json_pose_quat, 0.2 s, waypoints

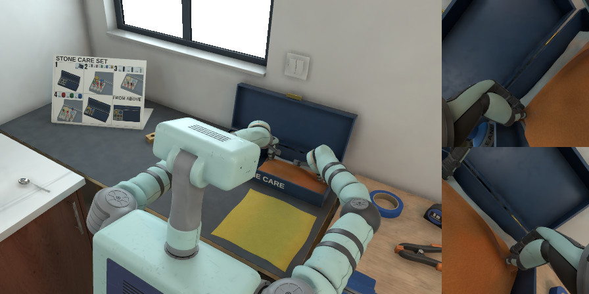R 750 -96 40, 13 0 -99, 99 2 13, 0, tips 13 33 105, 18 42 106, 4 40 105. L 762 104 43, 14 0 -99, -99 -1 -14, 0, tips 14 -30 105, 18 -41 105, 4 -38 104. Base. Camera -280 -297 849, 70 42 -57, 54 -84 3
{"right": {"position": [0.750, -0.096, 0.040], "rotation": [0.048, 0.700, 0.711, 0.047], "gripper": 0.000, "thumb": [0.013, 0.033, 0.105], "index": [0.018, 0.042, 0.106], "middle": [0.004, 0.040, 0.105]}, "left": {"position": [0.762, 0.104, 0.043], "rotation": [0.048, -0.710, 0.701, -0.048], "gripper": 0.000, "thumb": [0.014, -0.030, 0.105], "index": [0.018, -0.041, 0.105], "middle": [0.004, -0.038, 0.104]}, "base": [0.000, 0.000, 0.000]}

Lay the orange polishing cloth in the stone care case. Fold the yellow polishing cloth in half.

{"right": {"position": [0.753, -0.096, 0.037], "rotation": [0.050, 0.698, 0.713, 0.051], "thumb": [0.018, 0.072, 0.080], "index": [0.015, 0.017, 0.090], "middle": [0.004, 0.027, 0.097]}, "left": {"position": [0.770, 0.104, 0.037], "rotation": [0.049, -0.710, 0.701, -0.049], "thumb": [0.019, -0.069, 0.081], "index": [0.014, -0.015, 0.089], "middle": [0.005, -0.028, 0.097]}, "base": [0.000, -0.001, 0.000]}
